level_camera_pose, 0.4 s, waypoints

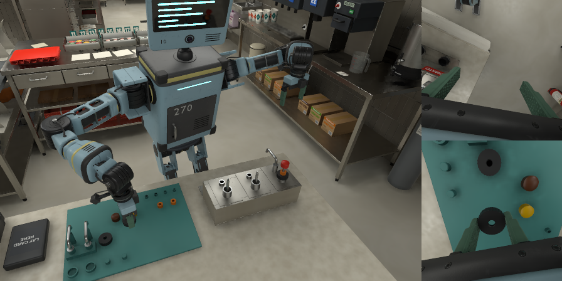R -275 816 614, 0 100 -1, -51 1 86, 45. L 384 609 1130, 0 100 0, 84 0 54, 110. Base. Camera 906, 1 60 80, 100 -2 0
R431704403500600499449501586045 L596652532500600500584500554110 B500500500

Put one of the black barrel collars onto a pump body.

R462686415500600500418500557035
